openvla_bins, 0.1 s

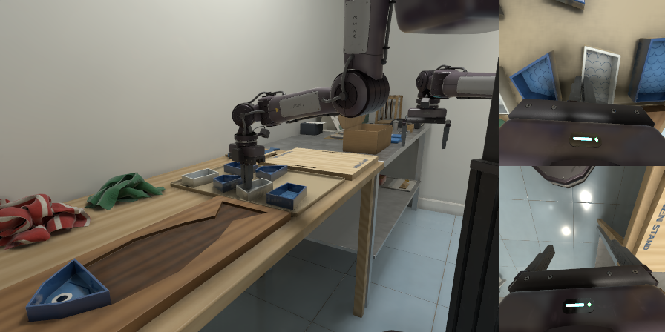R 596 -76 1065, 2 97 25, -88 -10 47, 110. L -6 54 941, 3 97 25, 68 17 -72, 3. Base. Camera 314, -3 -97 -25

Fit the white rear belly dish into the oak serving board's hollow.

128 128 128 128 128 128 255 128 120 125 128 128 128 1 128 128 128
